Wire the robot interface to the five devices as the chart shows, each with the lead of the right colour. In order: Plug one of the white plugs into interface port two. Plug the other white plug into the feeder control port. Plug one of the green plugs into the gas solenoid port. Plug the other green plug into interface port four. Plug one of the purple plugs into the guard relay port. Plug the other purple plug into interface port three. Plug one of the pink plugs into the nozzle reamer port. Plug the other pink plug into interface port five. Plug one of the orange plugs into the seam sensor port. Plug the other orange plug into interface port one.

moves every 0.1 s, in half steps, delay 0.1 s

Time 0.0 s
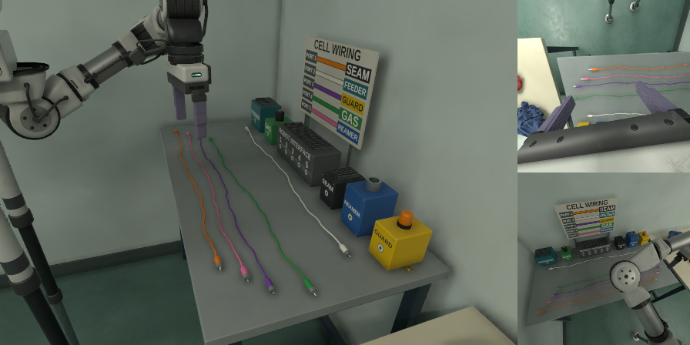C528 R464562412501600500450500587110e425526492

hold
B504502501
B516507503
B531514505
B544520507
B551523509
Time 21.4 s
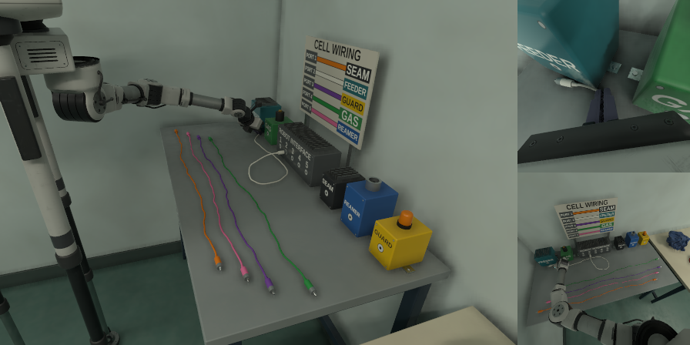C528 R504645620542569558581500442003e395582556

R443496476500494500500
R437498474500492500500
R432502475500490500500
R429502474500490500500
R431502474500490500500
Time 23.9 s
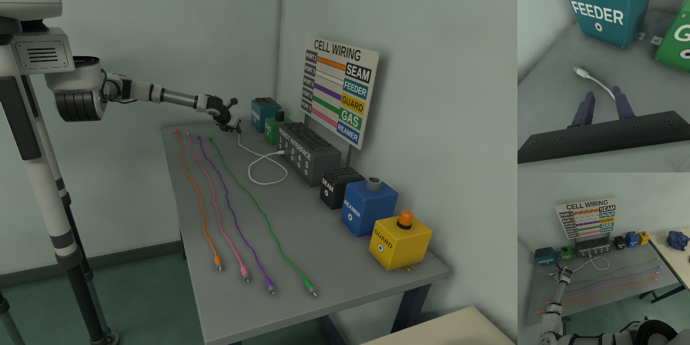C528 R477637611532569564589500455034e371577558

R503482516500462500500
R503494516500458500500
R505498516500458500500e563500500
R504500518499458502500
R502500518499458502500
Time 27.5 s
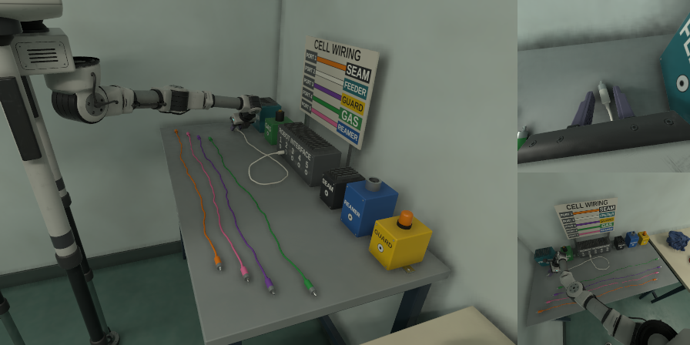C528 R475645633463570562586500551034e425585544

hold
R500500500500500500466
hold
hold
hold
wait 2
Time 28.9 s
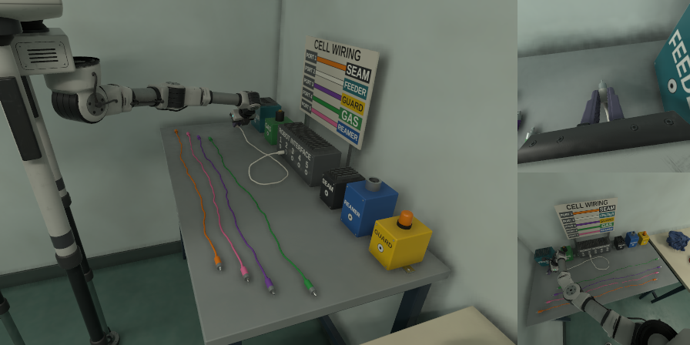C528 R475636633469569565590500544015e414580551

R500472500500540500500
R501488503500542500500
R501494503500542500500
R503496503498542499500
R503496503498542499500
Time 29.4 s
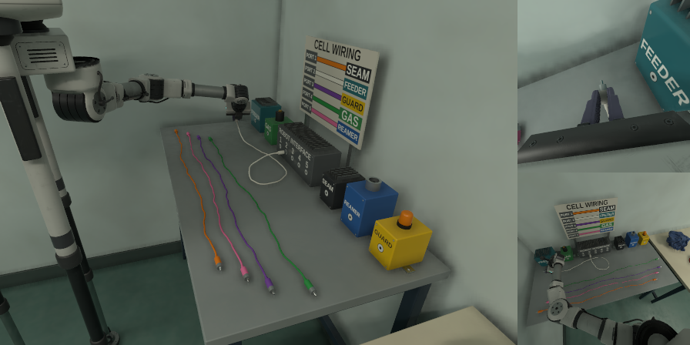C528 R476631633493569572600500510014e395577557

R503498503498542499500
R501502503501542498500
R501502503501542498500
R501504503500542500500
R502504501500542500500
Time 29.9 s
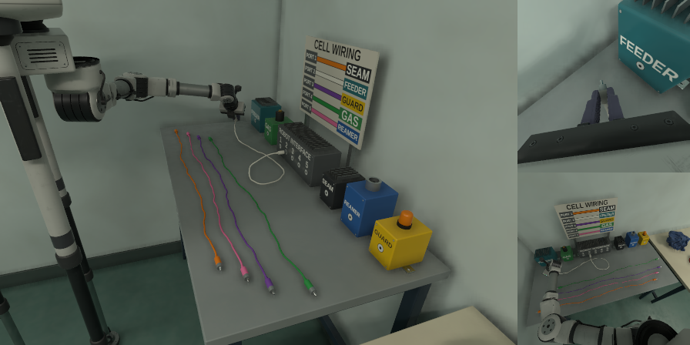C528 R476631634519570569596500474014e381577558

R502504501500542500500
R504504501498542499500
R503504503498542499500
R503504503501542498500
R506506502500542500500
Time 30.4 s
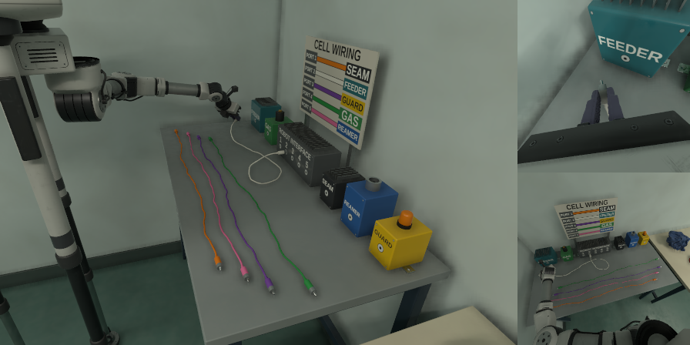C528 R477632635542570558581500441014e373577558

R506506502500540500500
R508504503500538500500
R508504503501532498500
R509502503501530498500
R511504504500528500500
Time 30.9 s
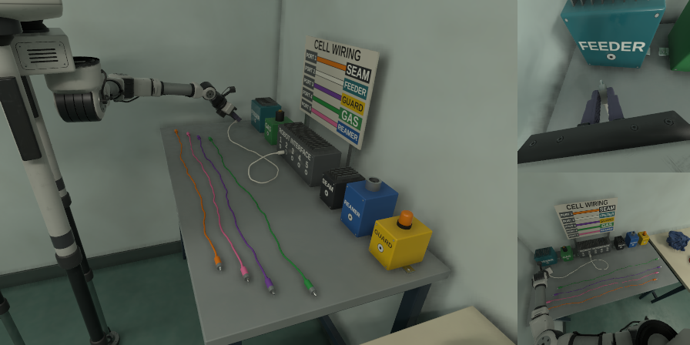C528 R479634635558570542558500419014e372579557

R513504504500526500500
R523506508500524500500
R532508513502524501500
R538508513502522501500
R534508512502518501500
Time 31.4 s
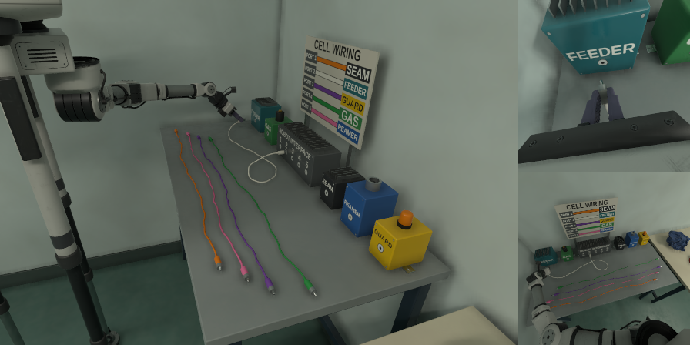C528 R484635637566570528539500408014e383585557

R521504507
R509500503
R500498500500500500500
R500498500
hold
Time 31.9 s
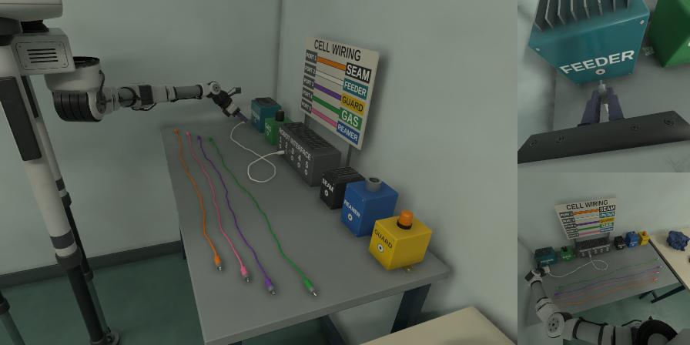C528 R488636638567570524534500406014e388585556

hold
hold
R502502501499502504500
R504502501497502509500
R508502503496502511500
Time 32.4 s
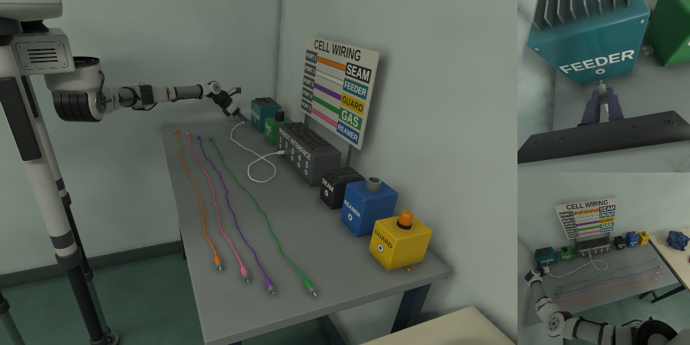C528 R488636638566572523533500405014e391585556

R507502504496500513500
R507502504496500511500
R507500504496502511500
R505502504496502511500
R507500504496502513500
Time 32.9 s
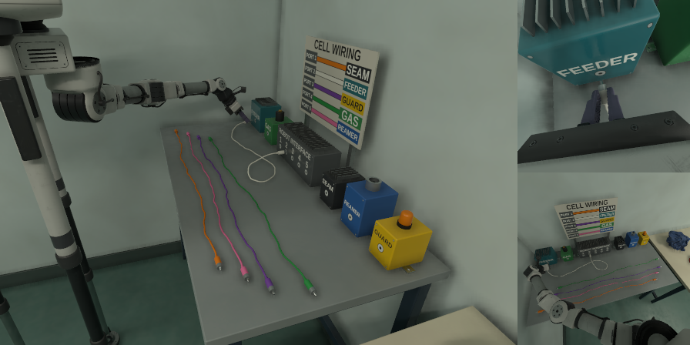C528 R490637639558579519532500405014e403581554

R507500504498500512500
R506500500499500510500e586484470
R501502498e563490475
R500506494497500503500e537492485
hold
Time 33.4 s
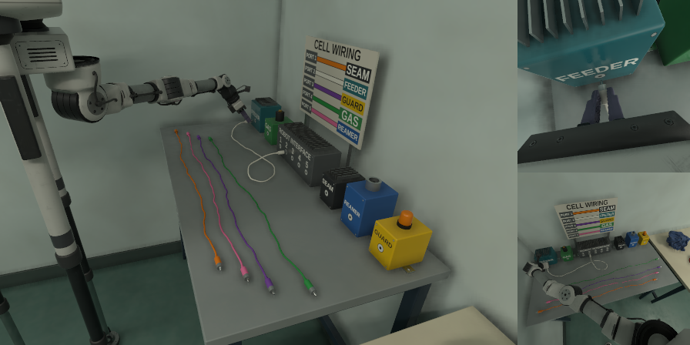C528 R491637639553583517531500405014e419577549

R500500500
hold
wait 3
R498498499
hold
R500498500
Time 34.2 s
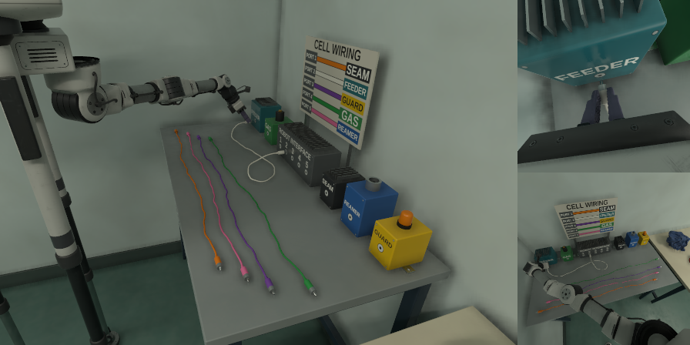C528 R491637639553583517531500405014e420577549

hold
hold
R491498503e449516519
R479500495e397536537
R468504487e387540534
R473500485
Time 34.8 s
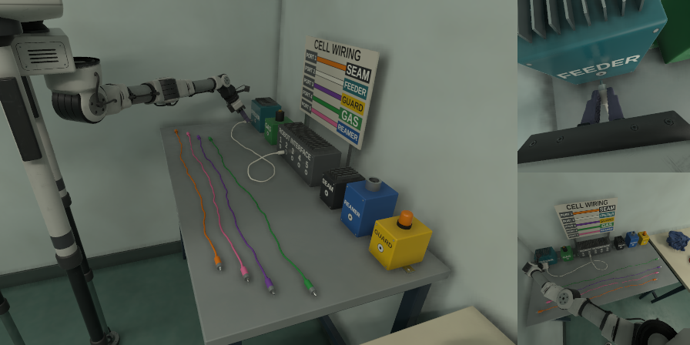C528 R488637638552584517532500405014e405582554

R479500487
R482502490
hold
hold
R501500498500502500500
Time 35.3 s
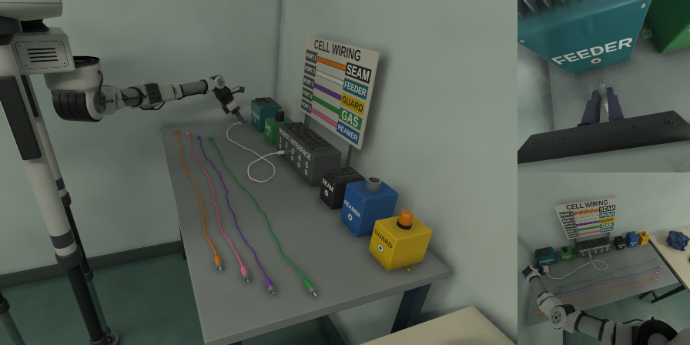C528 R484637636553583517532500405014e397585555

hold
hold
R501500503504500501500
R505500504507500504500
R509500503513500506500
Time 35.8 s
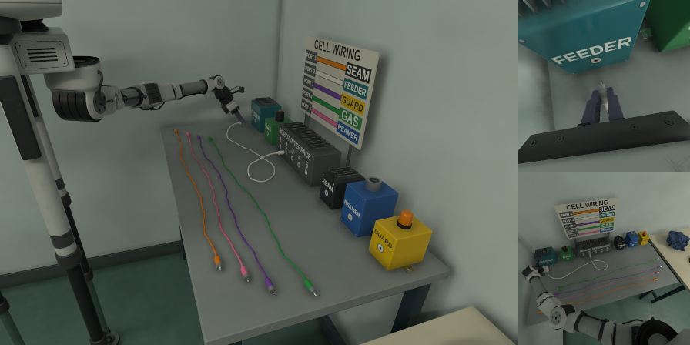C528 R484637636552583518531501405014e397585555

R511498504516500510500
R509500505520500511500
R511498506520500511500
R511500504520500511500
R511500504520498511500
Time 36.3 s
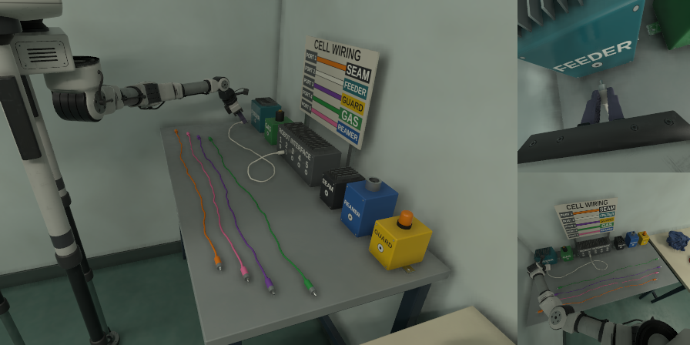C528 R487637638545584531530518406014e396584555

R509500505518498510500
R507498504515500507500
R506498502
R502500501504500501500
hold
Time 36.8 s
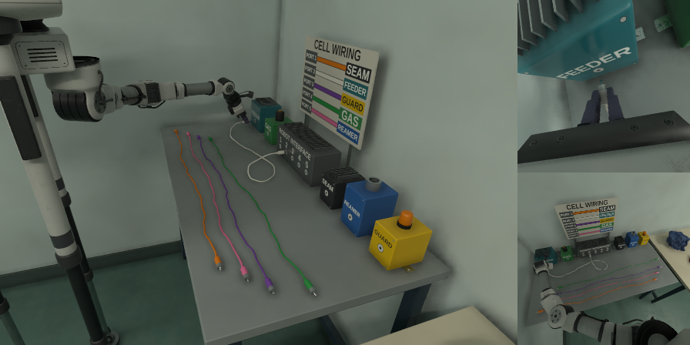C528 R489637638540582541529531409014e396583556

hold
hold
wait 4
R500502500
hold
hold
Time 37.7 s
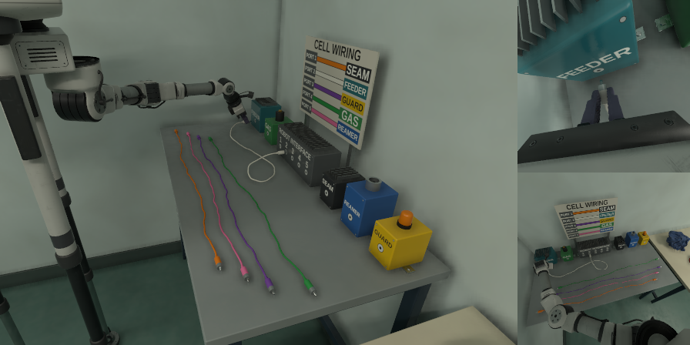C528 R489637639540582541529531410014e396583556

hold
R511500504
R523500508
R527500507
R521500507
R518498508
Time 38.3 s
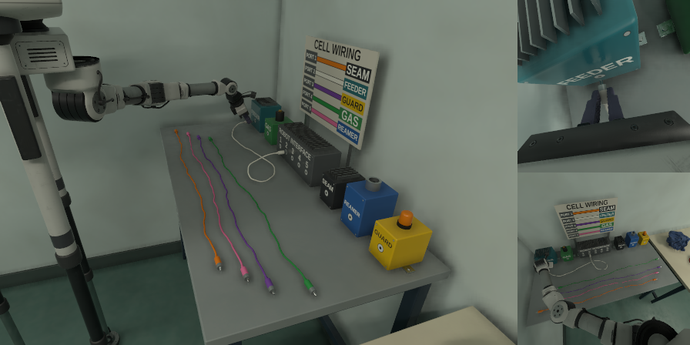C528 R493637640540582541529531409014e403582554

R519498506
R525498508
R531498508
R529498508
hold
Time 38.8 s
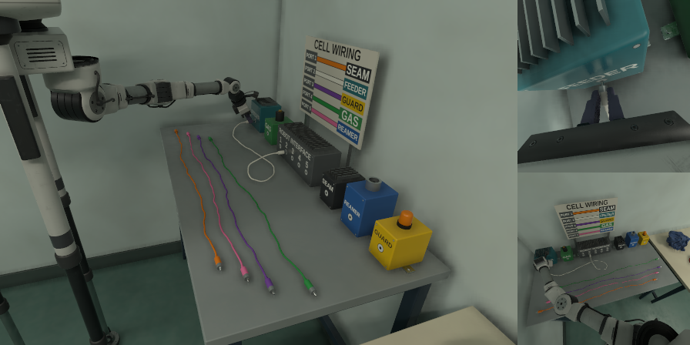C528 R494637641538584540529530409015e410581552

hold
hold
hold
R511494499
R503494497
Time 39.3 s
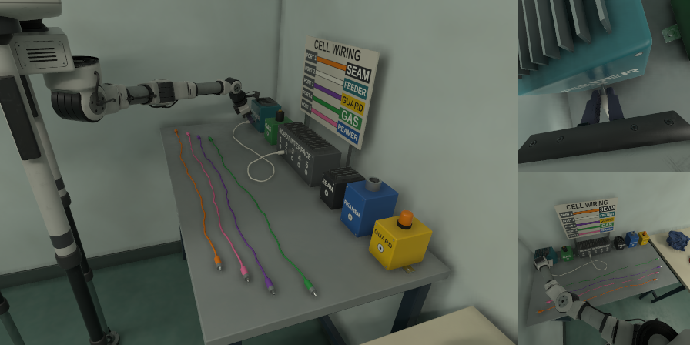C528 R495637641538583540529531409014e410581552

R499496496
R495500496
hold
hold
hold
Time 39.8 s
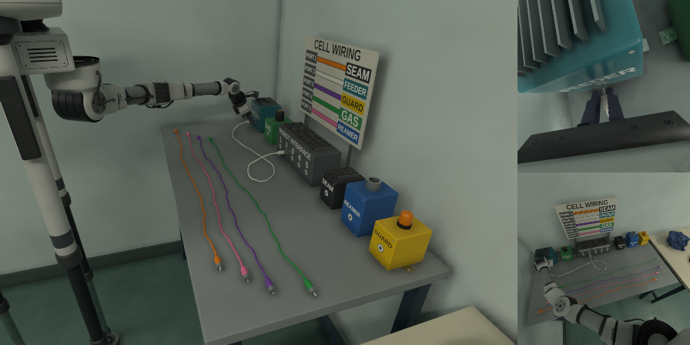C528 R494637640540582541529531410014e406582553

hold
hold
R504500501
R509500503
R513500504
R514500503
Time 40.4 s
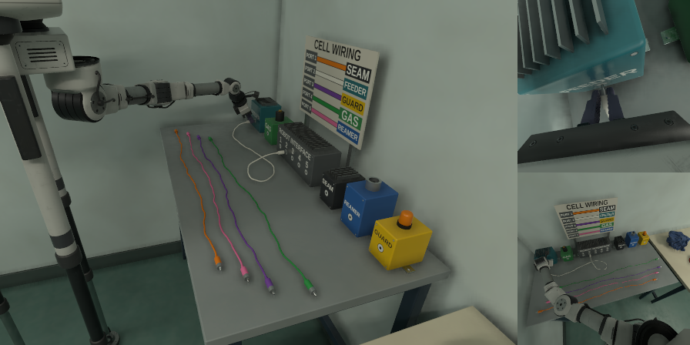C528 R495637641540582541529531409014e408581553

hold
R509500503
hold
hold
R504500499
